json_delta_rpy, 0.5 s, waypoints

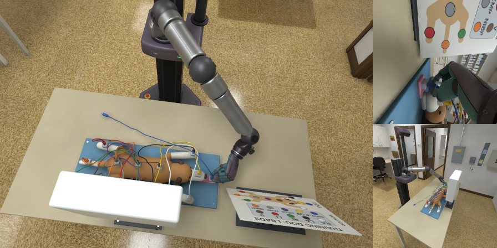R 660 308 58, 24 -77 -59, 96 25 7, 2, tips 14 36 124, 16 60 126, 7 45 63, -10 43 56, -22 42 51. Base. Camera 920 159 1079, -44 0 -90, -12 99 5

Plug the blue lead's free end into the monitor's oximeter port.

{"arm": {"position": {"x": -0.3, "y": 0.8, "z": 0.5}, "grip": 0.13, "thumb": {"thumb_x": 0.6, "thumb_y": -8.5, "thumb_z": 0.4}, "index": {"index_x": -0.5, "index_y": 6.0, "index_z": -0.6}, "middle": {"middle_x": -1.0, "middle_y": -1.3, "middle_z": 9.0}, "ring": {"ring_x": 0.0, "ring_y": -2.1, "ring_z": 7.5}, "little": {"little_x": 0.6, "little_y": -2.2, "little_z": 3.7}}}
